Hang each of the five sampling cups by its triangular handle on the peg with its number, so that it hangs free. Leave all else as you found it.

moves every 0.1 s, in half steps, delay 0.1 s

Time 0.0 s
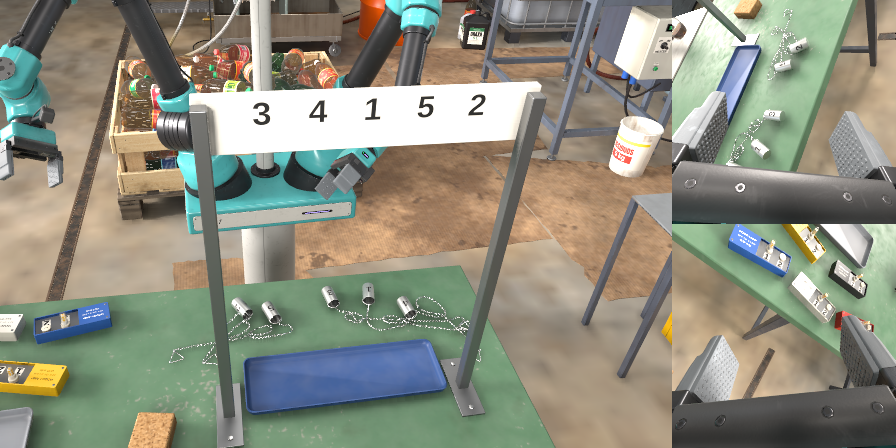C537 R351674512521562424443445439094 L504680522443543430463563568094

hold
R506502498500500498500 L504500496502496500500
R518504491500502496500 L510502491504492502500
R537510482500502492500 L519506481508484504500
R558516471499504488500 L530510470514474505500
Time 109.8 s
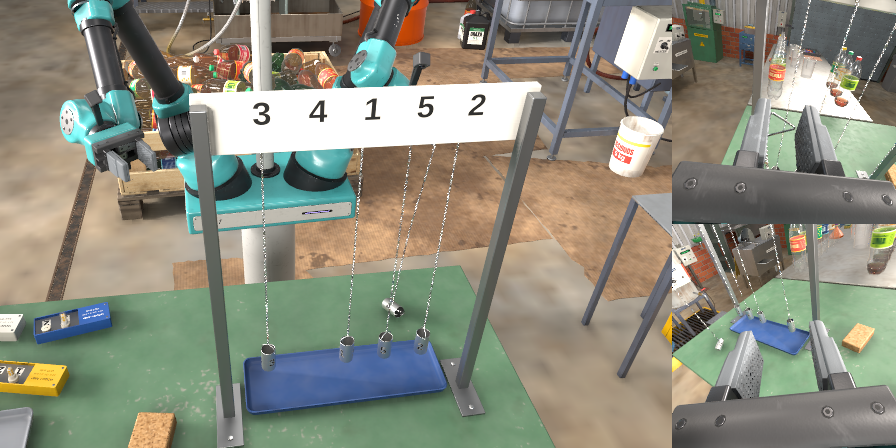C537 R419644482570506429429500429045 L545621482521489403402502479026

L483442485488500501500
L464440472492502500500
L447442455496504500500
L433440444498506500500
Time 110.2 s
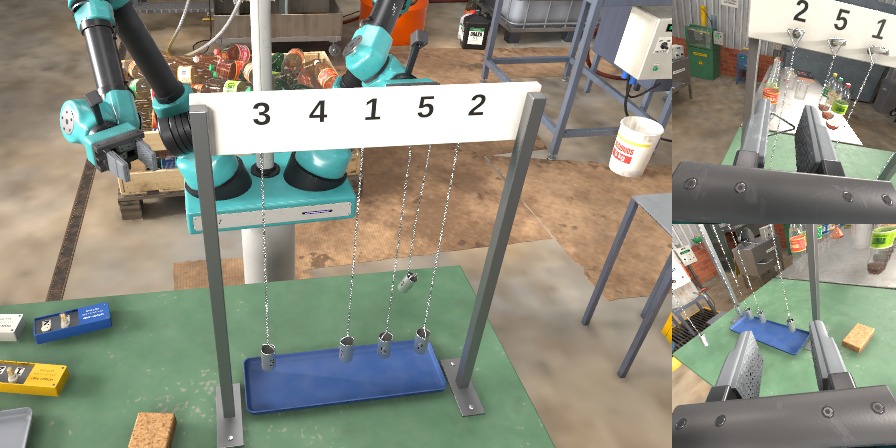C537 R419644482570506429429500429045 L541608478521480404402499479026

L429440442
L427448442498504500500
L427456442500504500500
L427468442502502500500
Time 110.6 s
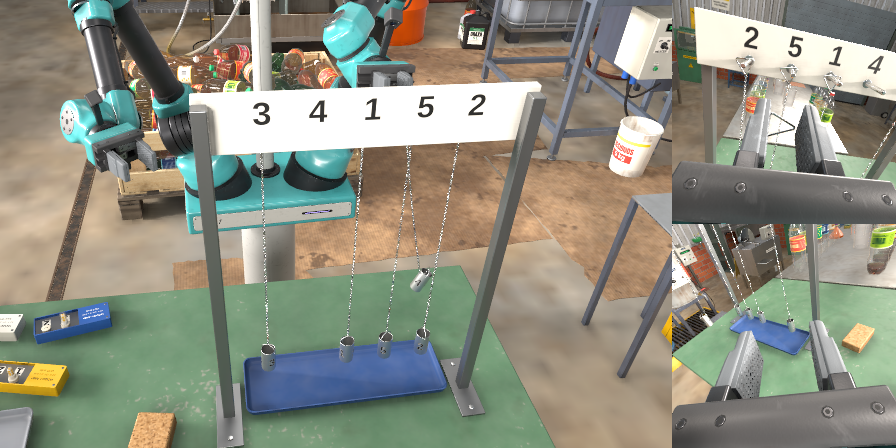C537 R419644482570506429429500430045 L526595466518478404402498482026

L427482442504502500500
L427492440506502498500
L427498442508502498500
L427500442508500500500
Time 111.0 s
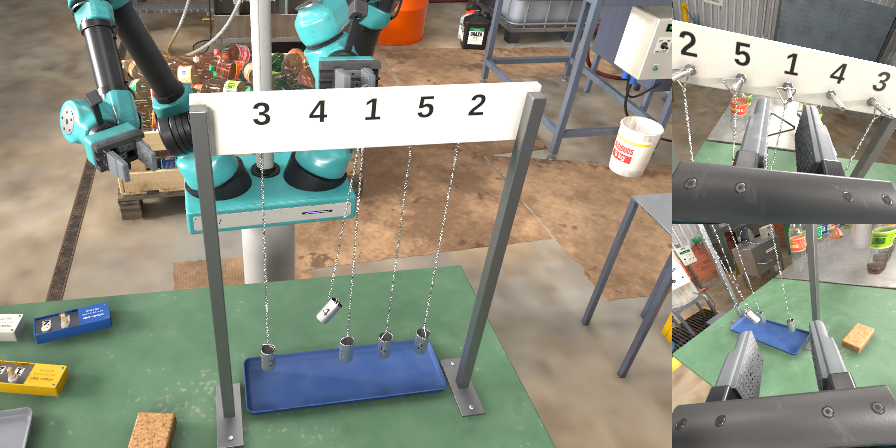C537 R419644482570506429429500430045 L510591453517481403401499483026

L431500444
L446500457504500500500
L464500472
L483498485
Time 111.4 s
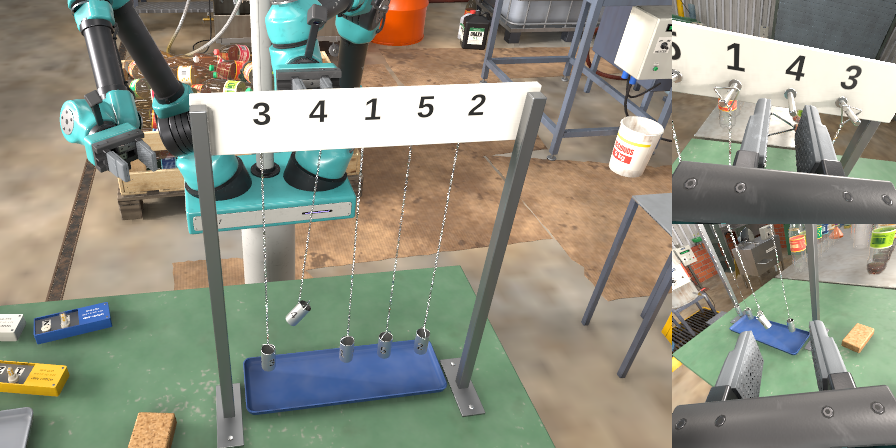C537 R419644482570506429429500430045 L495591441517486402401500483026

hold
hold
hold
L500500500
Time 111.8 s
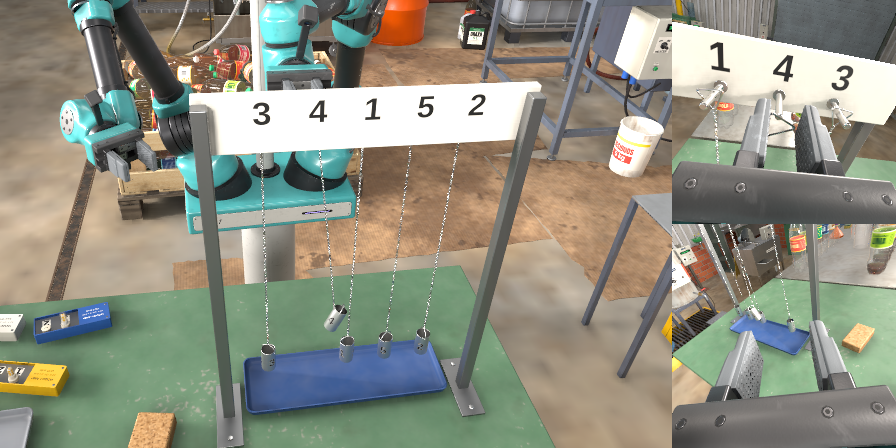C537 R419644482570506429429500429045 L493591440517486402401500483026

hold
hold
L500500498
L502500494
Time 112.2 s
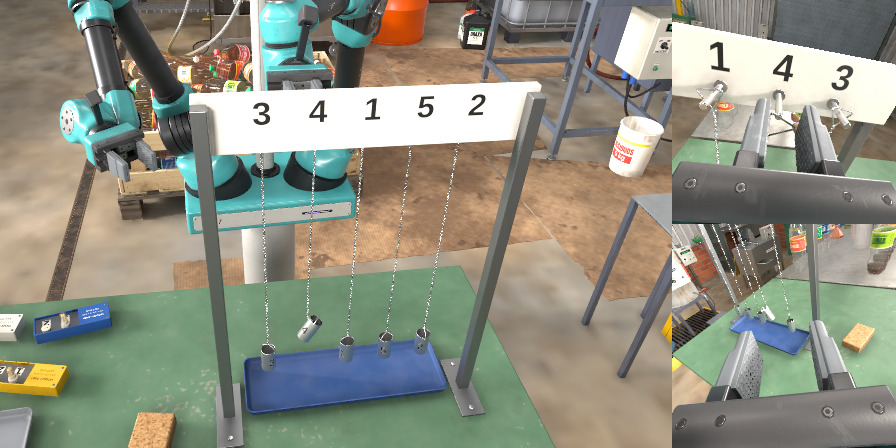C537 R419644482570506429429500429045 L493591440517486402401500483026

L501500488
L501500486
L503500484500500502500
L503498486
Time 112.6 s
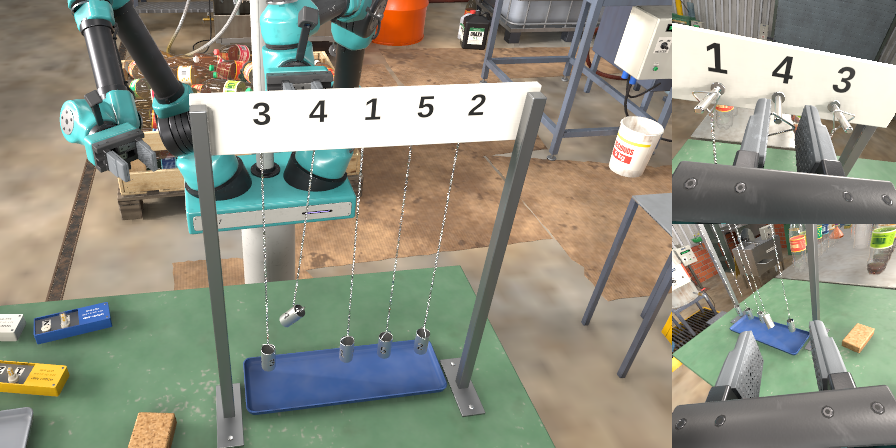C537 R419644482570506429429500429045 L493591437517486402401500483026

L503498486500500500500
L503500486
L503502484
L501500484
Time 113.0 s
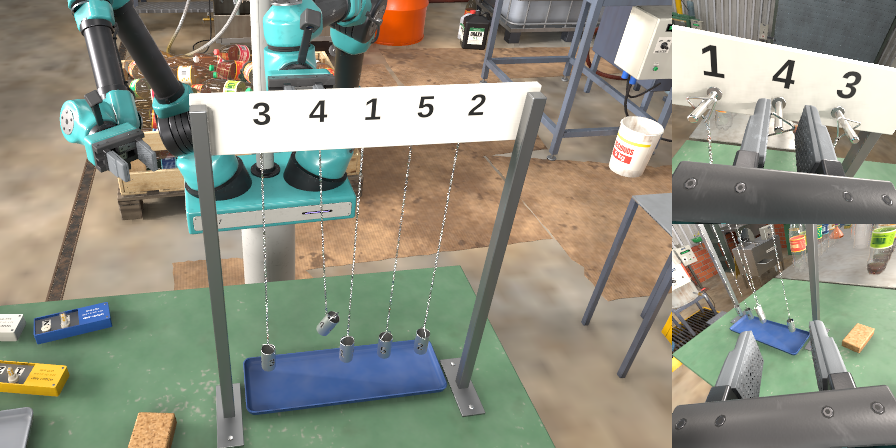C537 R419644482570506429429500429045 L494590434517486402401500483026

L501500484
L501500486
L501504488
L504504492
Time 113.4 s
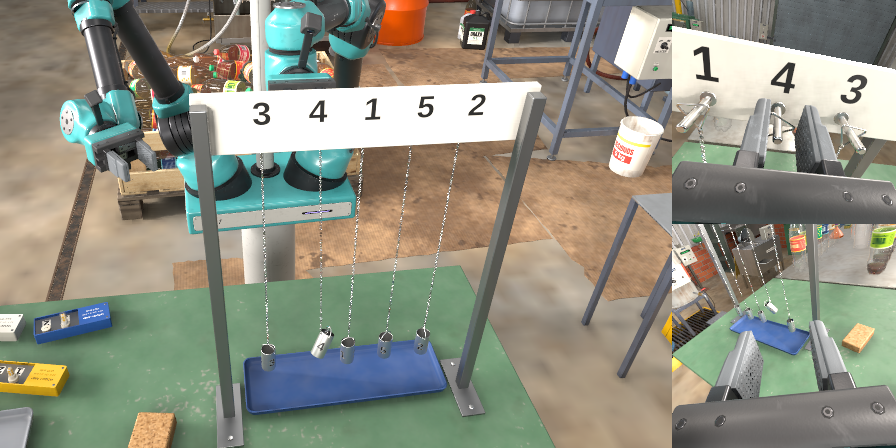C537 R419644482570506429429500429045 L494591431517486402401500483026

hold
hold
hold
hold
